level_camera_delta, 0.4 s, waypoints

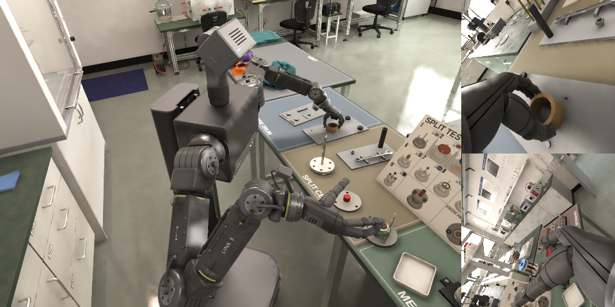R 217 443 406, 91 -4 40, 40 27 -88, 81, tips 13 -10 103, 18 89 104, 3 90 105, -11 90 102, -24 88 86. L 433 817 1256, 0 100 0, -97 0 23, 50, tips 13 -8 104, 20 -70 106, 6 -71 105, -8 -34 51, -18 -34 46. Base. Camera 852, -5 60 80, 100 8 0

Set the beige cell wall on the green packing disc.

R500500500500500500500 L500492500500500500485t500488499i499507500m500507499r500500498l500500497 B500500500
